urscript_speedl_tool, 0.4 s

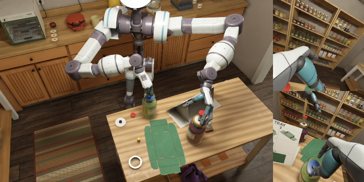R 67 1153 1028, 17 98 5, 29 0 -96, 21, tips 22 28 153, 23 86 155, 9 54 84. L 308 1021 738, -68 58 -45, -55 -1 83, 119, tips 21 14 152, 30 -130 154, 6 -130 154. Base. Camera 1417, -1 74 67, 100 2 0

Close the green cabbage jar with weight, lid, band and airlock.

speedl(in_tool([0.005, 0.000, -0.033, 0.00, 0.00, 0.00]), a=5) # right
rq_move(211) # right
set_thumb([-0.002, 0.004, -0.001]) # right
set_index([0.000, 0.000, 0.000]) # right
set_middle([0.000, 0.001, 0.011]) # right
speedl(in_tool([0.000, 0.000, 0.000, 0.00, 0.00, 0.00]), a=5) # left
rq_move(0) # left
set_thumb([0.000, 0.000, 0.000]) # left
set_index([0.000, 0.000, 0.000]) # left
set_middle([0.000, 0.000, 0.000]) # left
set_base([0.000, 0.000, 0.000])
